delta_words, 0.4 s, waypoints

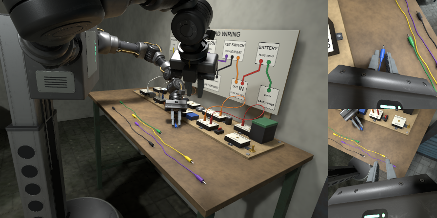R 97 142 569, 19 85 50, 93 0 -37, 20. L 86 398 937, 4 72 -69, -100 0 -5, 20. Base. Camera 415, 2 33 94, 100 -6 0

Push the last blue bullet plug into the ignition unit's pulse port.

R right 0 L right 0 close 20 B500500500
